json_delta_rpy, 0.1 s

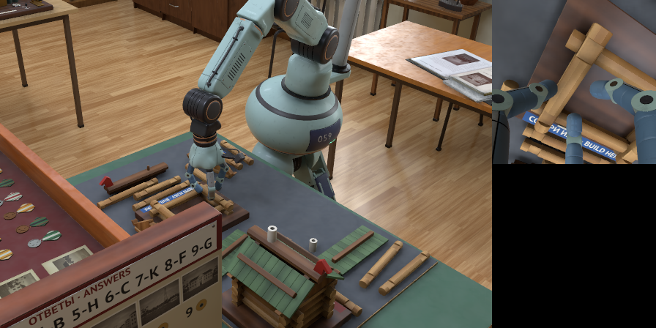R 147 -548 74, 1 6 -100, 5 -100 -6, 39, tips 0 -28 147, 23 14 146, -23 14 147. Base. Camera 1205 -1325 965, -65 55 -53, 64 77 2

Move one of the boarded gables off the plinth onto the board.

{"arm": {"position": {"x": 2.8, "y": -17.4, "z": 7.2}, "rotation": {"roll": -1.7, "pitch": 0.0, "yaw": 0.0}, "grip": 0.28}}
